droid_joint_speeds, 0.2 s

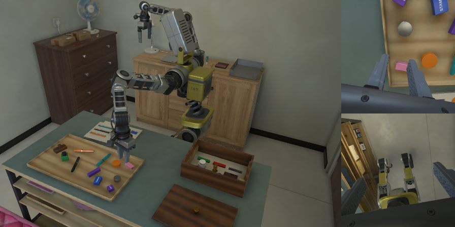R joints 156 15 -126 72 -29 103 -137, 390 -103 1246, 0 0 -100, 0 -100 0, 110. L joints 124 53 79 76 67 78 -53, 21 710 949, 0 2 -100, 97 -24 0, 31. Torso joints 357. Base. Camera -554 1466 1747, 36 -78 -51, -90 -44 4

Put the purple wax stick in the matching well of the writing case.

[0.00, 0.00, 0.00, 0.00, 0.00, 0.00, 0.00, 0.00, -0.25, -0.05, 0.44, -0.62, -0.12, 0.07, 0.68, 0.72, 0.000, 0.000, 0.000, 0.00]
